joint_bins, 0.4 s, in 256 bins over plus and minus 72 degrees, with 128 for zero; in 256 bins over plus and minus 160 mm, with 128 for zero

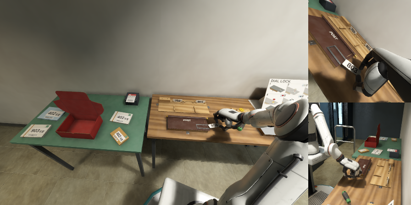R joints 22 29 107 51 44 -120, 652 -92 32, 6 2 -100, 80 60 6, 11, tips 25 43 155, 25 87 157, 9 64 89, -14 61 79, -31 60 72. Torso joints 519. Base. Camera 19 184 742, 67 25 -69, 35 -94 0

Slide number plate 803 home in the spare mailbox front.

129 132 124 124 134 122 0 128 128 128 128 128 128 128 128 128 128 128 128 128 128 128 128 128 128 128
